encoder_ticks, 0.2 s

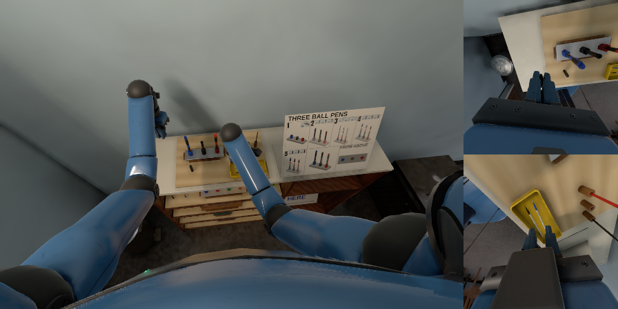R joints -20 17 87 -14 -106 -53, 522 -108 101, 5 -23 -97, 93 -33 13, 20. L joints 0 36 75 0 -111 160, 634 216 199, 0 0 -100, -34 -94 0, 8. Torso joints 808. Base. Camera 98 -8 859, 52 -7 -85, -13 -99 0
1819,2242,3040,1889,847,1443,20,2049,2460,2904,2050,781,3870,8,808,0,0,2048

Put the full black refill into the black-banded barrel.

1865,2199,3111,1941,919,1541,20,2049,2459,2905,2050,781,3870,0,808,0,0,2048
